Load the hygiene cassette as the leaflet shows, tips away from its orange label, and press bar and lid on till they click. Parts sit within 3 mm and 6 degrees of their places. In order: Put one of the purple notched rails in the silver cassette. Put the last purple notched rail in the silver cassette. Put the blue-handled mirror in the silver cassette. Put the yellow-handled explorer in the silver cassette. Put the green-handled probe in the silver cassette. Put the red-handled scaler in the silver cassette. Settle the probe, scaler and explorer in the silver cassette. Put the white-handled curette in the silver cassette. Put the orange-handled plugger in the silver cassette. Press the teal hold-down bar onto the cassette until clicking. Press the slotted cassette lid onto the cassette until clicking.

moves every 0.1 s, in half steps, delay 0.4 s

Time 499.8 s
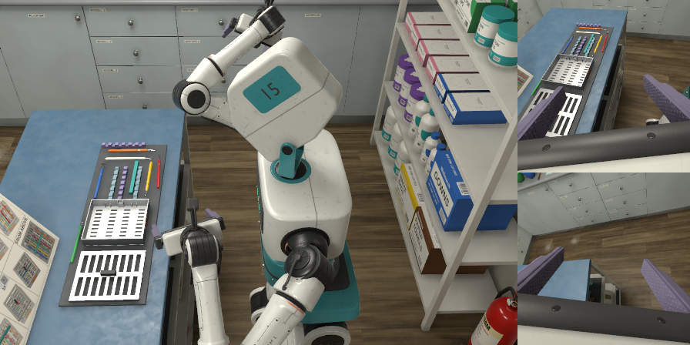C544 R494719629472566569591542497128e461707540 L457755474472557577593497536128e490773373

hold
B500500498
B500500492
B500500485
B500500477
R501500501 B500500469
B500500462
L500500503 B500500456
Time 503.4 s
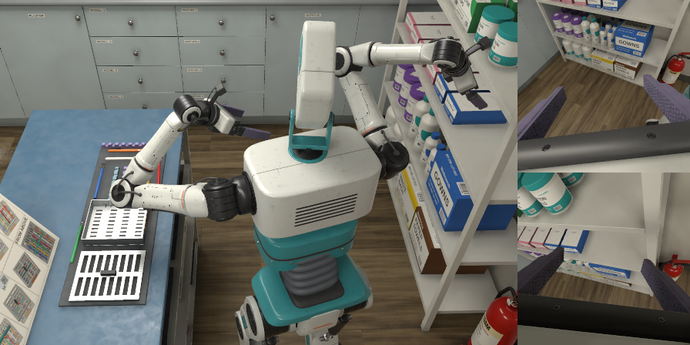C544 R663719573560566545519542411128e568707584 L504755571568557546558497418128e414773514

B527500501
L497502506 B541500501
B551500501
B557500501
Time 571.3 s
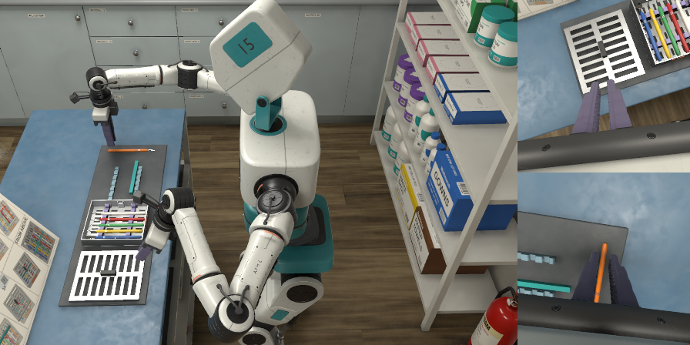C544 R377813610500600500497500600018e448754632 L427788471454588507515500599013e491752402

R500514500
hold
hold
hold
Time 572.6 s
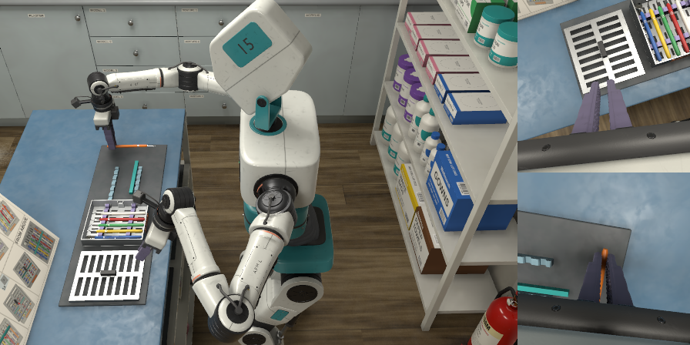C544 R377811608500600500490500600009e448753632 L427788471454588507515500599013e491752402

R538498429500408497500
R536498428500408497500
R536498428499410499500
R536500428499410499500
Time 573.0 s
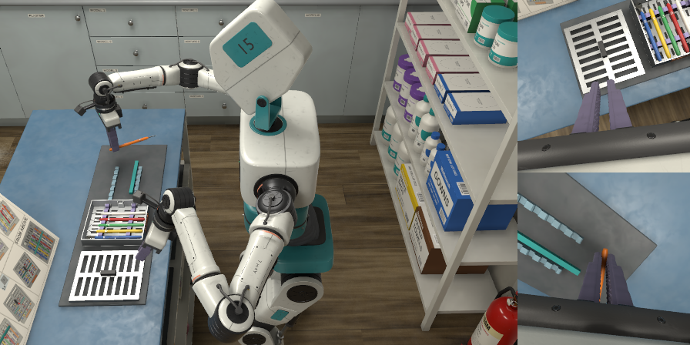C544 R383806597499600500444499583009e448752633 L427788471454588507515500599013e491752402

R536502428500408500500
R538502426500408500500
R538502429499410499500
R538504429499410499500
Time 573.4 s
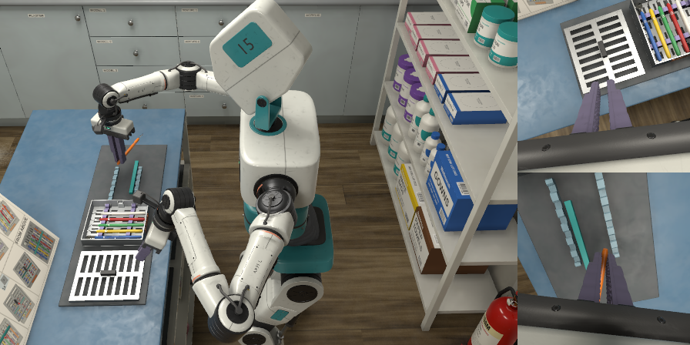C544 R391806581500600500404500527009e447752630 L427788471454588507515500599013e491752402

R536504428500408500500
R536506428500408500500
R536506430499410499500
R536506430499412499500
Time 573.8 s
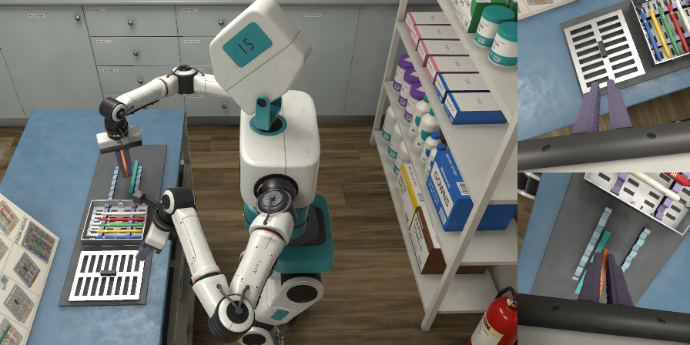C544 R399807565500600500409500458009e445752624 L427788471454588507515500599013e491752403

R533506433500416500500
R526504448500434500500
R517504465500456500500
R509502483497478500500
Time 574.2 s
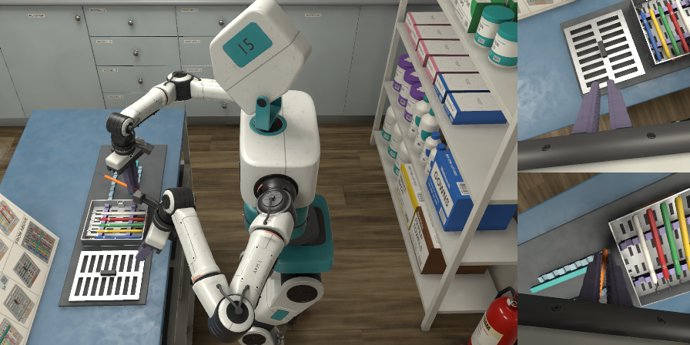C544 R407808549500600500458500409009e442752616 L427788471454588507515500599013e491752403

hold
R500500500500500500500
hold
hold
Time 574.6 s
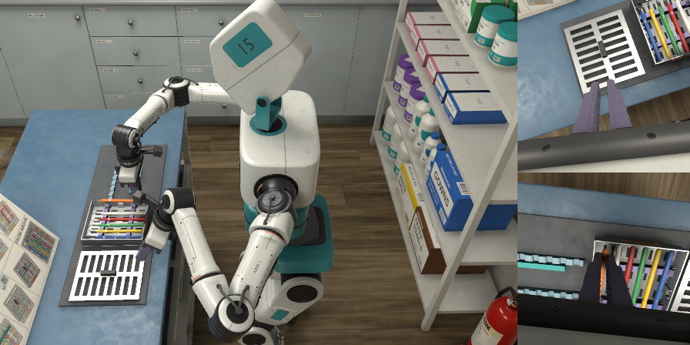C544 R412809539500600500501500400009e440752608 L427788471454588507515500599013e491752403

R499514501
R499528501
R500530500
R500522500
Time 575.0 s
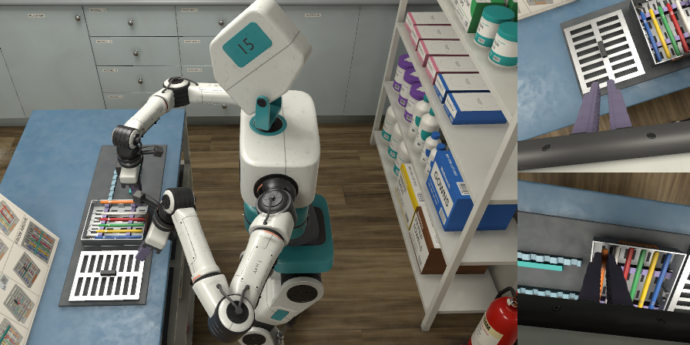C544 R412809538500600500502500400009e440752607 L427788471454588507515500599013e491752402

R500518500
R500514500
R500508500
hold
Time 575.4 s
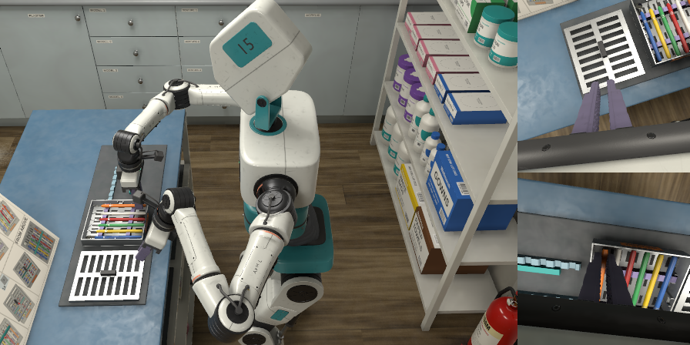C544 R412815538500600500502500400009e440755608 L427788471454588507515500599013e491752402

hold
R500502500501500499510
R500502500501500499504
hold
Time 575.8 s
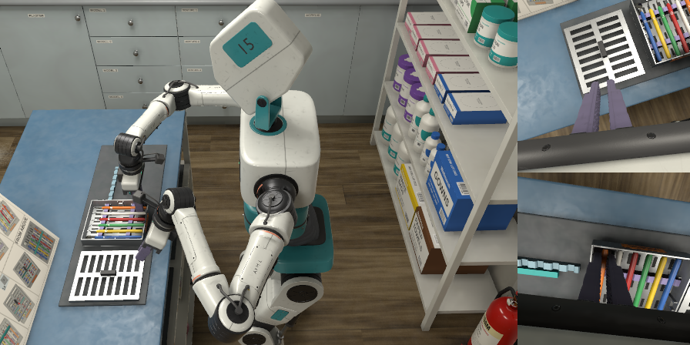C544 R412816538499600500502500400009e440756608 L427788471454588507515500599013e491752402

hold
R501488501
R500462500
R500434500
R500412503499502499500
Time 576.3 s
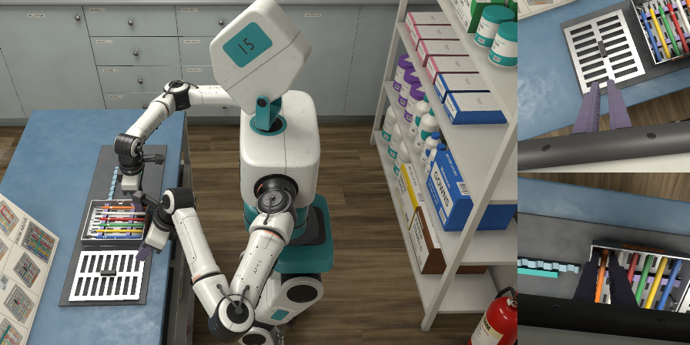C544 R412816538500600501502501400014e440756607 L427788471454588507515500599013e491752402

R495418527499522493500e504446519
R484450565498552483500e508462547 Le501494499
R479478588492570477507e514486567
R477494596489576474500e520506577
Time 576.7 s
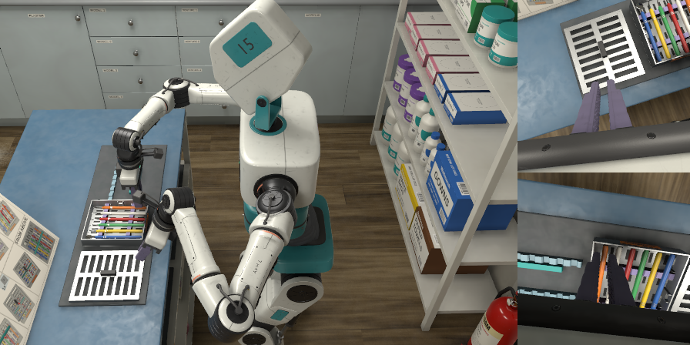C544 R412809539500600500502500400013e440752607 L427788471454588507515500599013e491752402

R477504596488576476500e526516580
R477510593485576478500
R477518593482576481500
R479528591481574485500
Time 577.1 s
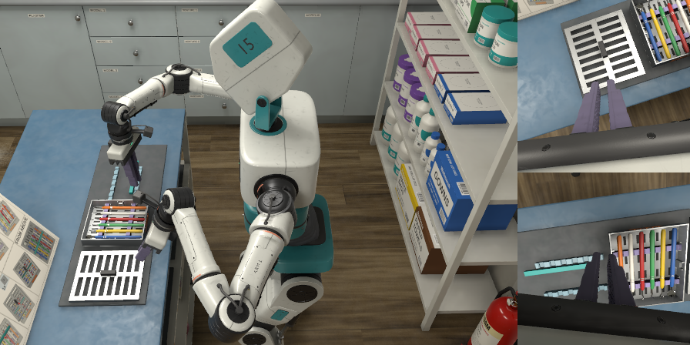C544 R409796551510599495469499405013e442744616 L427787471454588507515500599013e491751402

R479530588481570488500
R480534584479568489500
R482532572480558494500
R487526553486542497500
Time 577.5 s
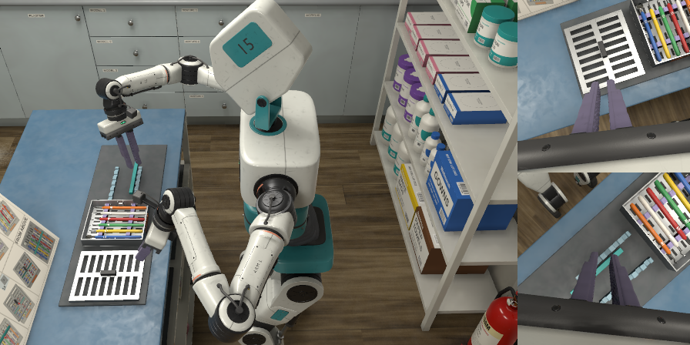C544 R405799571518595475421499439020e450749635 L427788471454588507515500599013e491751402

R493514531493526498500
R497506511
hold
hold
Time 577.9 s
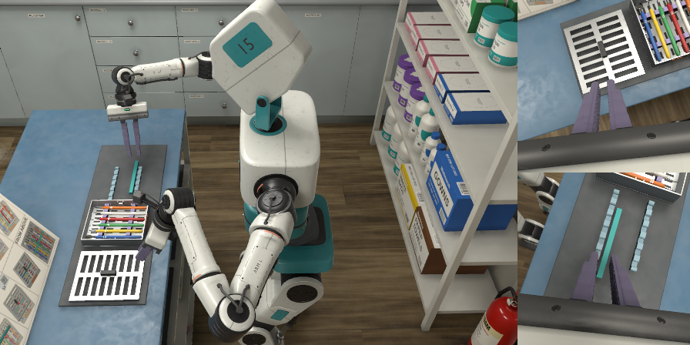C544 R400806590506588453401499486020e464756652 L427788471454588507515500599013e491751402

hold
R502518490
R501536480
R501540483
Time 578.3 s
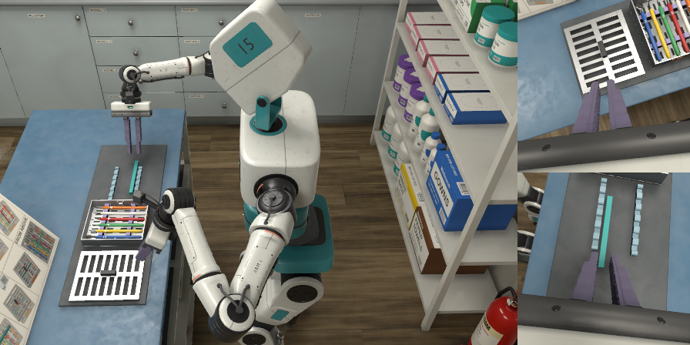C544 R399808594501587450400500497020e468757656 L427788471454588507515500599013e491751402

R502532493
R500526497
R501524499
R500516500
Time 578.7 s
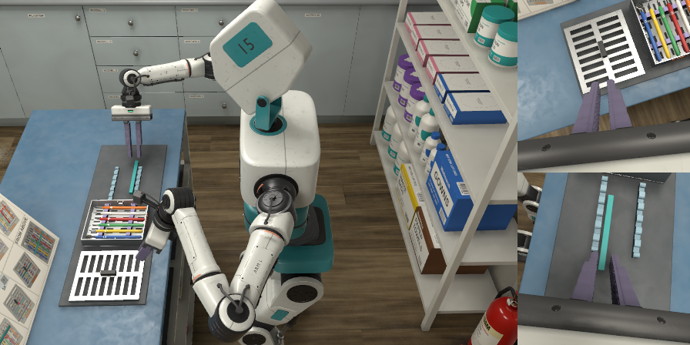C544 R400811592501587450400500497020e467759655 L427788471454588507515500599013e491751402

hold
hold
R500498500500500500480
hold
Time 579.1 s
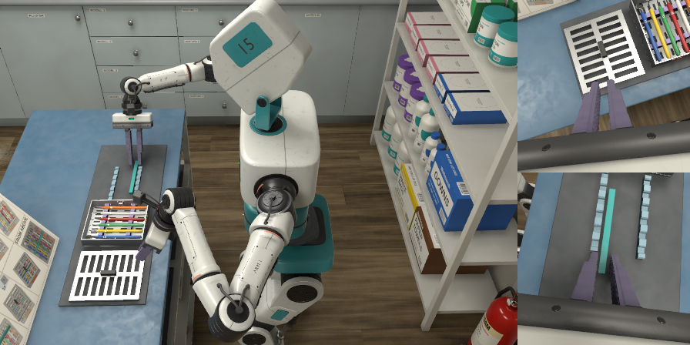C544 R400818590502587450400500497020e468761654 L427788471454588507515500599013e491751402

R500500500
hold
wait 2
R500500500
R494498500
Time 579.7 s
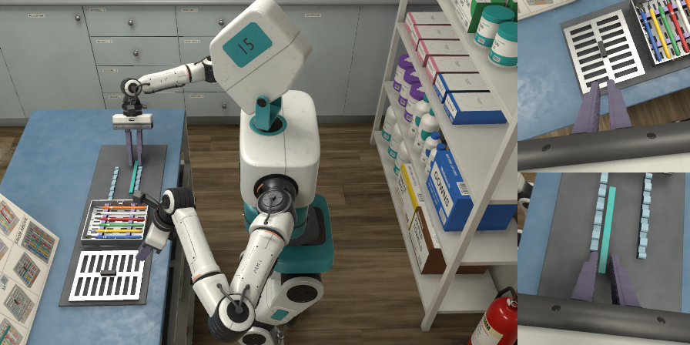C544 R400818590501587450400500497011e468761654 L427788471454588507515500599013e491751402

R486496500
R484498498
R489502500500500500510
R494502500500500500509
hold
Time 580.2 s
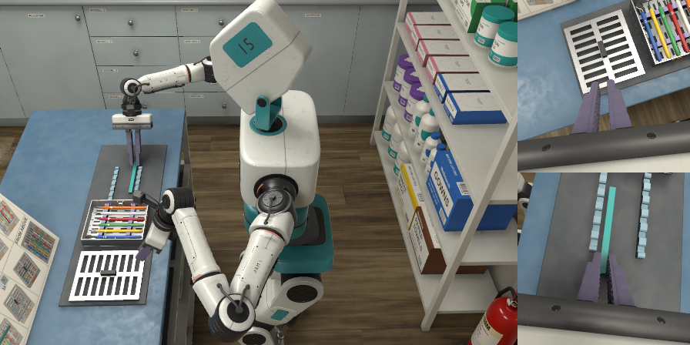C544 R398818590502587450400500497011e466761654 L427788471454588507515500599013e491751402

hold
hold
hold
R500498500
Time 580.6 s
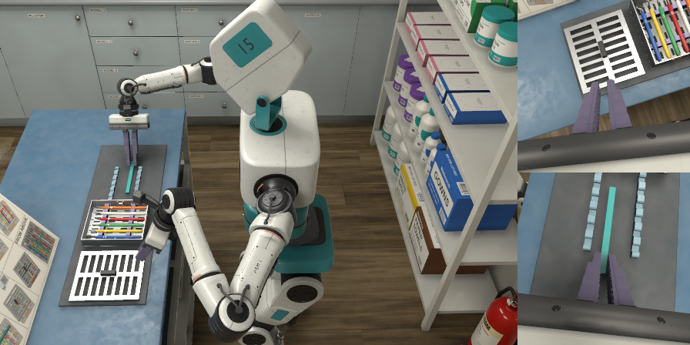C544 R397818590502587450400500497011e465761652 L427788471454588507515500599013e491751402

R500480497
R500462489
R502458465e487478493
R503464442
R502474446
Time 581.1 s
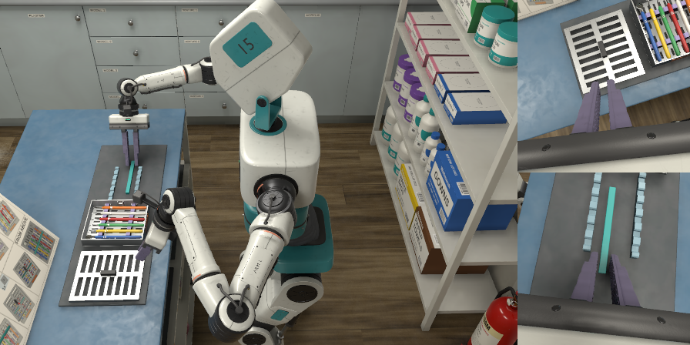C544 R397818590502587450400500497020e465761652 L427788471454588507515500599013e491751402

R501484463
R501490483
R500496494
hold
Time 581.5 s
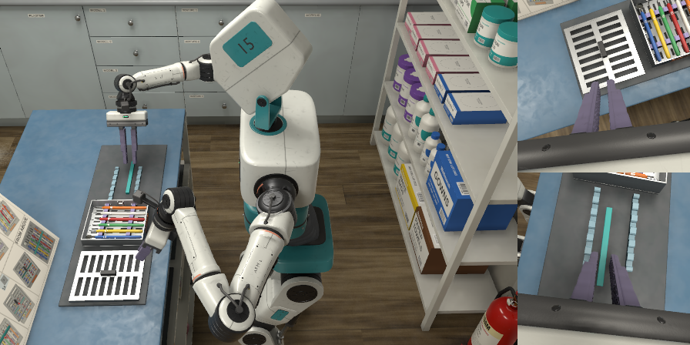C544 R397809581502587450400500497020e462757650 L427788471454588507515500599013e491751402

hold
R500516492
R501528483
R501532483
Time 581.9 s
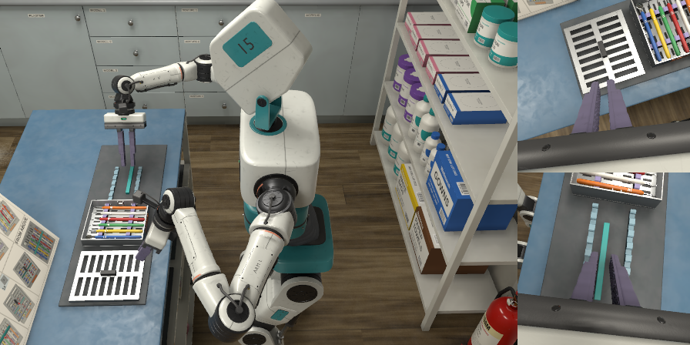C544 R397807578502587450400500497020e461757649 L427788471454588507515500599013e491751402

R500528489
R500526494
R500522497
R500520500
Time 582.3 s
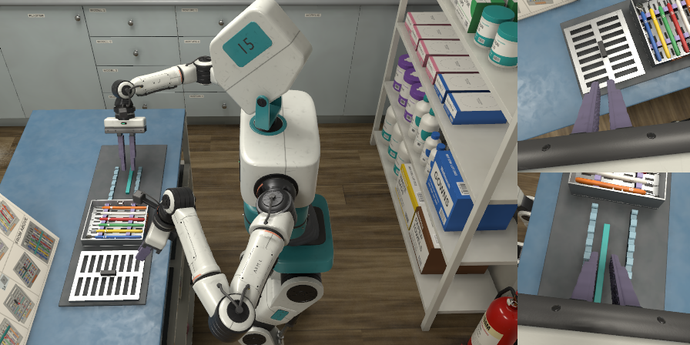C544 R397811576502587450400500497020e460758648 L427788471454588507515500599013e491751402

R500516500
R500508500
hold
R500500500
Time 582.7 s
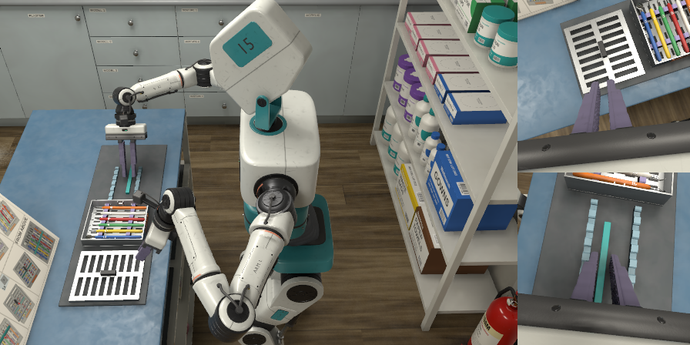C544 R397817575502587450400500497020e460761647 L427788471454588507515500599013e491751402

R500500500500498500480
hold
R499500499500500500500
hold
R500500500
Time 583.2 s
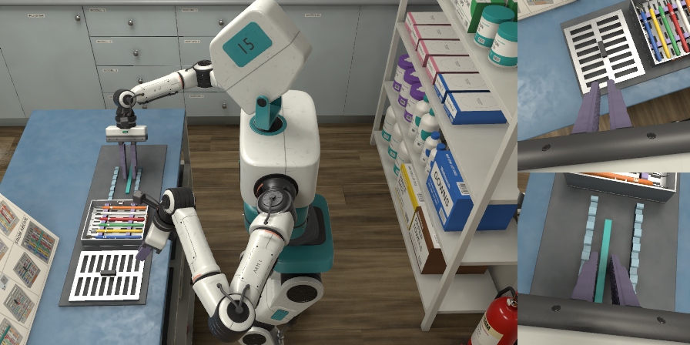C544 R397818575502587450400500497020e460762647 L427788471454588507515500599013e491751402

hold
R500496500
R500476500
R500454497
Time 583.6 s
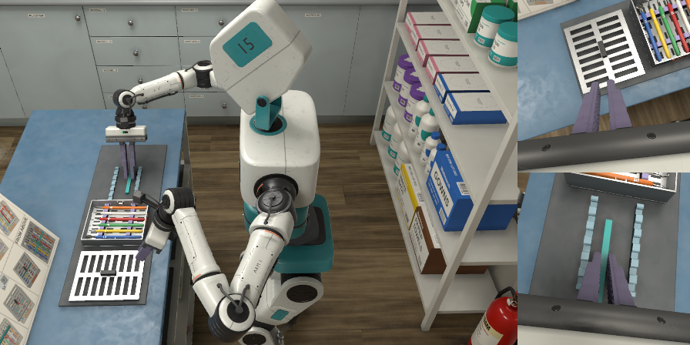C544 R397819574502587450400500496011e460762647 L427788471454588507515500599013e491751402

R501442483
R500444465
R499464435
R500486409
R500498398500502500500
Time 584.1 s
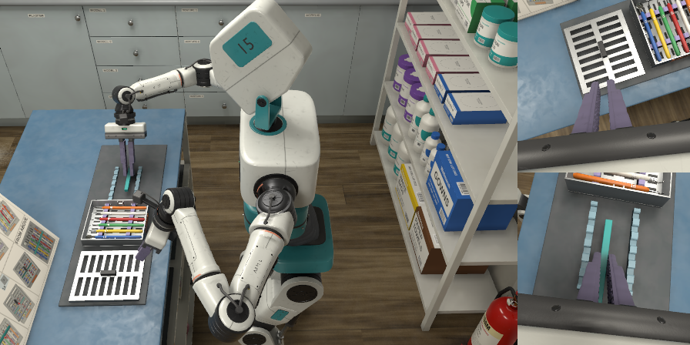C544 R397812574502587450400500496011e459759647 L427788471454588507515500599013e491751402

R497500398
R497502398
R497506398
R497510401499502501500
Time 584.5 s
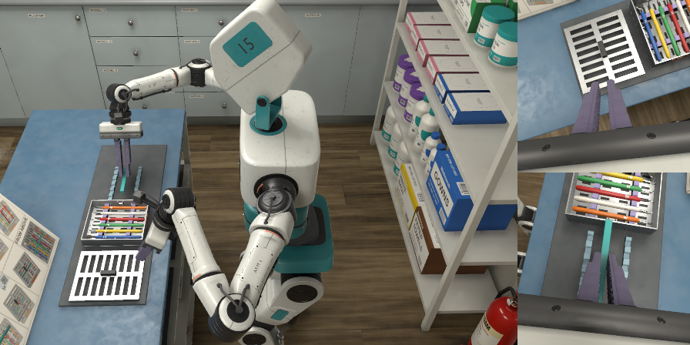C544 R397805561502587450400500496011e454757641 L427788471454588507515500599013e491751402

R499510408
R499506429
R500504453
R501502477
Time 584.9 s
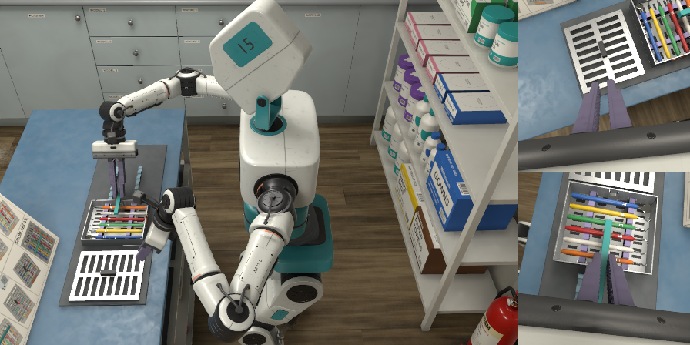C544 R396806535502587450400501497011e444757622 L427788471454588507515500599013e491751402

hold
hold
hold
R500506503506500500500
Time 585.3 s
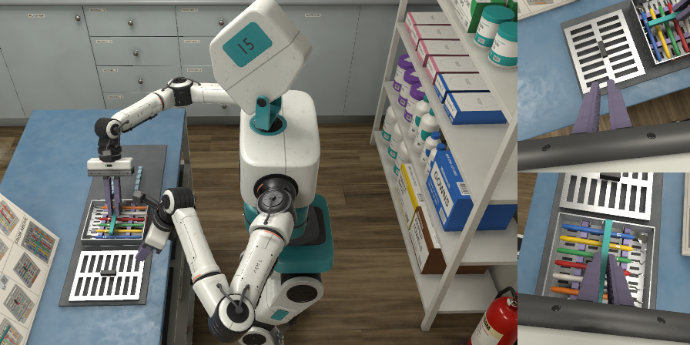C544 R396808522501587450400500497011e442758614 L427788471454588507515500599013e491751402

R500510503508500500500
R500510500507500502500
R500508500503500500500
R500504500
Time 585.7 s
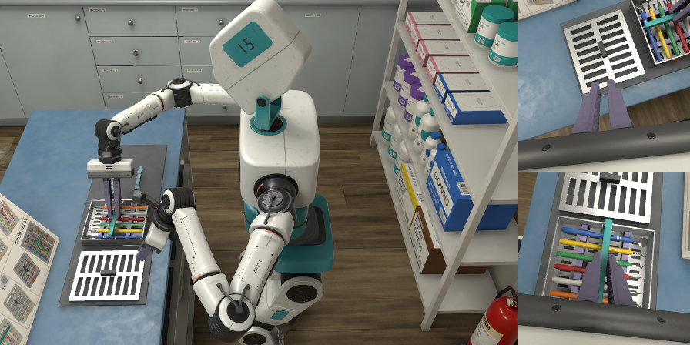C544 R396808521501587450400500498011e442758614 L427788471454588507515500599013e491751402

R500502497
R500502497497500500500
R500506500494500500500
R500508500494500500500
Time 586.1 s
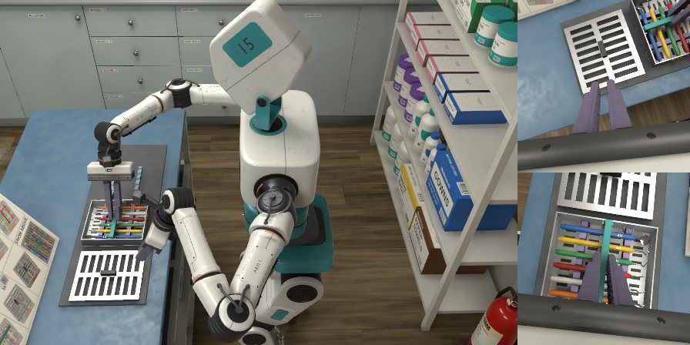C544 R396810522501589454400500498011e441757612 L427788471454588507515500599013e491751402

R500508500494500500500
R500508500
R499508501
R499506501
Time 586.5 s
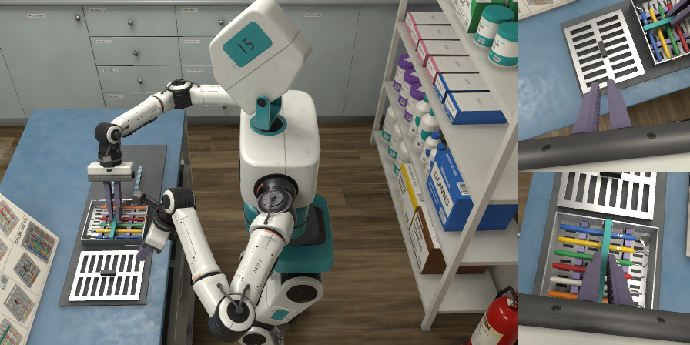C544 R396811521501587451400500498011e442759613 L427788471454588507515500599013e491751402

hold
hold
R500506500
R500512500
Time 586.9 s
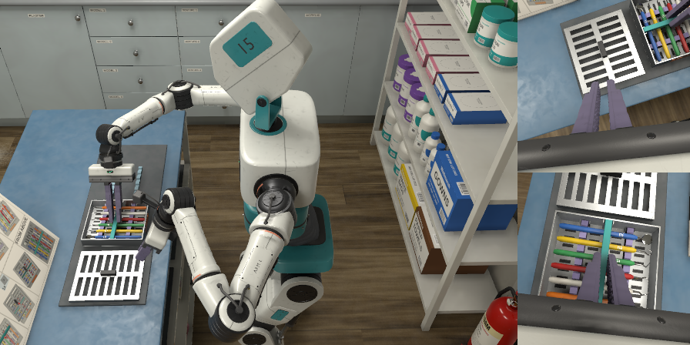C544 R396812521501587450400500498011e442760614 L427788471454588507515500599013e491751402

R500516500
R500522500
R500528500
R500532500
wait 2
